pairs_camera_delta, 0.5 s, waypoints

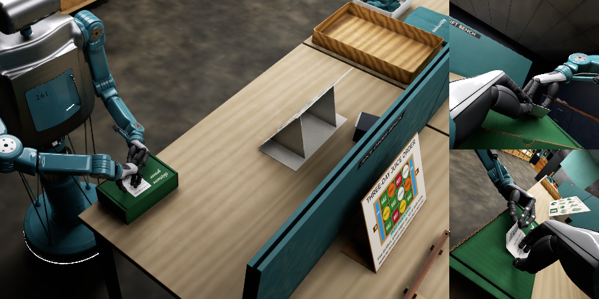R -342 132 1819, -2 71 70, 67 -51 54, 23, tips 15 27 124, 21 65 125, 4 66 125. L -342 69 1857, -31 78 -55, -85 4 53, 0, tips 15 -38 124, 21 -49 125, 5 -53 125. Base. Camera 2300, 4 -70 -71

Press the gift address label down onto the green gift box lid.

R: position x=-2 y=+7 z=+6 rotation rx=-0.3 ry=-0.3 rz=+0.1 grip=+1 thumb thumb_x=+0 thumb_y=+0 thumb_z=+0 index index_x=+0 index_y=+2 index_z=+1 middle middle_x=+0 middle_y=-1 middle_z=+0 | L: position x=+0 y=-1 z=-1 rotation rx=-0.3 ry=+0.1 rz=+0.0 grip=+1 thumb thumb_x=+5 thumb_y=-11 thumb_z=-3 index index_x=+0 index_y=+6 index_z=-3 middle middle_x=+0 middle_y=+3 middle_z=-2 | base forward=+0 left=+0 turn_left=+0.0
